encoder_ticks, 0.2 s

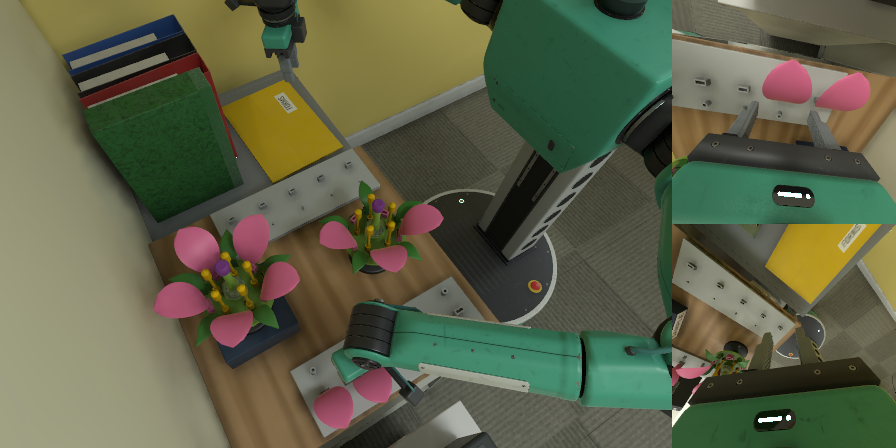R joints 106 63 -91 108 -74 102 86, 517 -340 1087, -8 4 -100, -63 -77 2, 34. L joints 101 35 -113 82 -79 74 -46, 679 231 917, 0 -1 -100, 100 0 0, 73. Torso joints 610. Base. Camera 799 349 1716, -24 -43 -87, -87 50 -1
3254,2763,1016,3277,1207,3205,3031,34,3192,2449,759,2986,1151,2889,1525,73,610,0,0,2048

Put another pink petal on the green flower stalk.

3254,2763,1016,3277,1207,3205,3031,34,3182,2447,754,2988,1139,2877,1534,73,610,0,0,2048
